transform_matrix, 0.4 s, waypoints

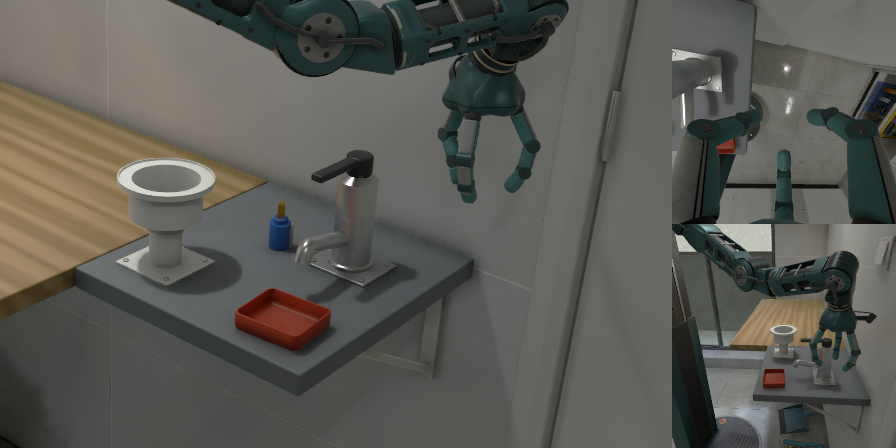R 610 -176 1069, 0 -11 -99, -13 -98 11, 62, tips 0 -39 153, 34 20 152, -34 20 152. Base. Camera -416 -964 1606, 64 64 -43, 73 -68 8
matrix: 0.991 -0.133 -0.002 0.610 -0.132 -0.985 -0.112 -0.176 0.013 0.112 -0.994 1.069; gripper: 0.062; thumb: 0.000 -0.039 0.153; index: 0.034 0.020 0.152; middle: -0.034 0.020 0.152
base: 0.000 0.000 0.000

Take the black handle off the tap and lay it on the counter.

matrix: 0.812 -0.583 -0.040 0.583 -0.584 -0.809 -0.070 -0.108 0.009 0.080 -0.997 1.080; index: 0.034 0.020 0.153; middle: -0.034 0.020 0.153
